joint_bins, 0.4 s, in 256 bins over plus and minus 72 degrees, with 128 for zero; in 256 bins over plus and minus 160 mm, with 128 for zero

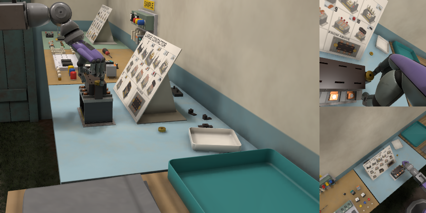R joints -22 93 66 -17 -64 32, 655 207 156, -7 1 -100, 99 -12 -7, 25, tips 15 18 121, 15 80 123, 6 36 86, -9 31 79, -18 32 70. Torso joints 683. Base. Camera 958 -906 479, -6 94 -34, 99 8 5

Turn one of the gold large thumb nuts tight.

128 128 120 128 128 128 26 128 128 128 128 126 127 128 128 128 128 128 128 128 128 128 128 128 128 128
